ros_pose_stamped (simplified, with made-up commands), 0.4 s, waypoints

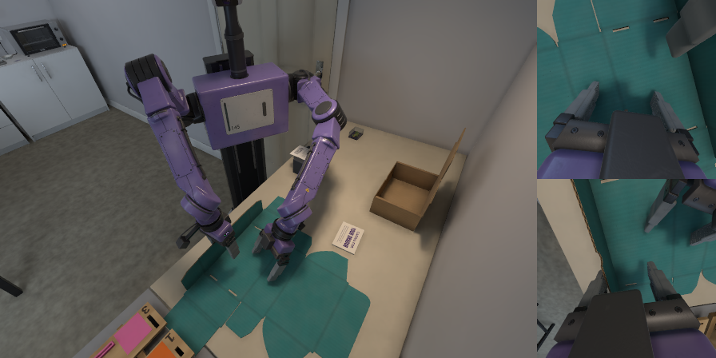R 527 -223 76, 1 10 -99, 84 54 6, 72. L 591 -124 20, 7 -50 -86, -99 -13 0, 93. Base. Camera 976 -212 725, -70 22 -68, 35 93 -6
right_pose: {position: {x: 0.5275, y: -0.2227, z: 0.0761}, orientation: {x: -0.476, y: -0.878, z: -0.047, w: 0.021}}
right_gripper: {position: 0.0715}
left_pose: {position: {x: 0.5912, y: -0.1236, z: 0.0200}, orientation: {x: 0.726, y: -0.637, z: 0.197, w: 0.172}}
left_gripper: {position: 0.0935}
base: {forward: 0.0000, left: 0.0000, turn_left: 0.000}

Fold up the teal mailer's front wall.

right_pose: {position: {x: 0.5731, y: -0.1968, z: 0.0370}, orientation: {x: -0.480, y: -0.873, z: -0.069, w: 0.061}}
right_gripper: {position: 0.0595}
left_pose: {position: {x: 0.5905, y: -0.1261, z: 0.0050}, orientation: {x: 0.725, y: -0.638, z: 0.193, w: 0.170}}
left_gripper: {position: 0.0940}
